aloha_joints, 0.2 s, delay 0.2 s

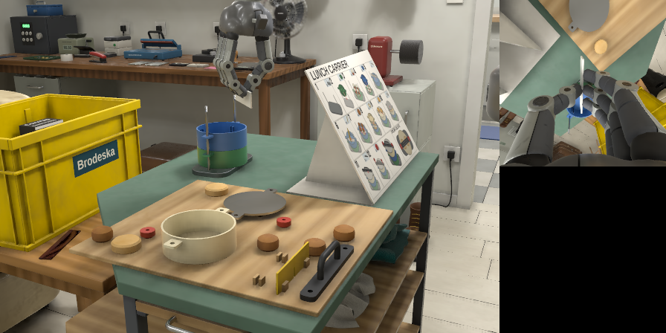R joints 7 35 9 91 -17 59 -62, 673 8 224, 6 7 -100, 69 72 9, 0, tips 0 -12 176, 30 8 178, 0 9 178, -30 10 178. Torso joints 759. Base. Camera 59 1044 415, 48 -83 -30, -87 -50 -2
[0.127, 0.619, 0.149, 1.585, -0.296, 1.031, -1.079, 0.00, 0.000, -0.012, 0.176, 0.030, 0.008, 0.178, 0.000, 0.009, 0.178, -0.030, 0.010, 0.178, 0.759, 0.000, 0.000, 0.000]

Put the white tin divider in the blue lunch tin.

[0.087, 0.813, -0.015, 1.232, -0.272, 1.179, -0.696, 0.00, 0.000, -0.003, 0.172, 0.030, 0.004, 0.176, 0.000, 0.004, 0.176, -0.030, 0.006, 0.176, 0.759, 0.000, 0.000, 0.000]
